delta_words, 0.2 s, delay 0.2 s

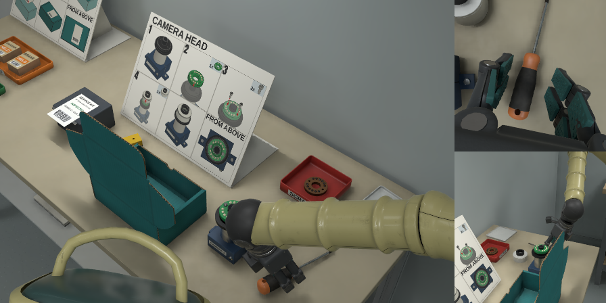R 124 1005 676, 34 92 20, 52 -1 -85, 58. Camera 1832, 0 70 72, 100 -1 0

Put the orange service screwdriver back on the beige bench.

R right 3 away 2 tipnear 11 tipleft 19
